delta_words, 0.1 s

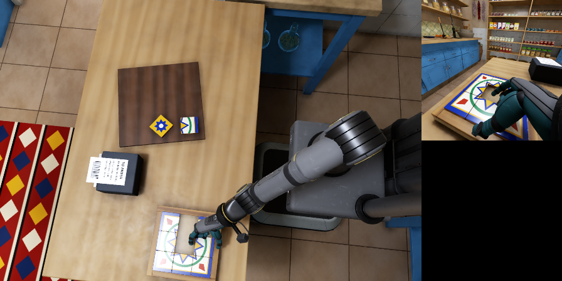R -29 985 -42, -7 76 -64, -99 1 12, 45, tips 12 0 104, 12 78 105, 5 36 62. Base. Camera 1032, -1 97 26, 100 1 0

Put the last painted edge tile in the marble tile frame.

R left 6 up 16 away 42 tipaway 9 ccw 1 open 1t500500500i500501500m500500500 B500500500
